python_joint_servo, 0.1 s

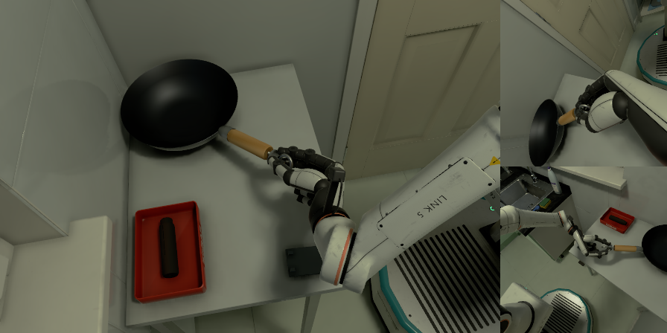R joints -2 34 104 144 -90 88, 595 -245 933, 47 -85 -26, -83 -32 -46, 7, tips 21 52 176, 34 79 178, 9 80 177, -14 61 79, -31 59 72. Torso joints 465. Base. Camera 753 178 1611, -12 -53 -84, -94 33 -8
arm.servo_j([-0.042, 0.591, 1.821, 2.512, -1.567, 1.532])
arm.gripper.move(0.007)
arm.move_thumb(0.021, 0.052, 0.176)
arm.move_index(0.034, 0.079, 0.178)
arm.move_middle(0.009, 0.080, 0.177)
arm.move_ring(-0.014, 0.061, 0.079)
arm.move_little(-0.031, 0.059, 0.072)
torso.move(0.465)
base.move(0.000, 0.000, 0.000)

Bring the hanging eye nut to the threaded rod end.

arm.servo_j([-0.056, 0.652, 1.804, 2.497, -1.694, 1.481])
arm.gripper.move(0.000)
arm.move_thumb(0.021, 0.059, 0.174)
arm.move_index(0.033, 0.075, 0.177)
arm.move_middle(0.009, 0.077, 0.176)
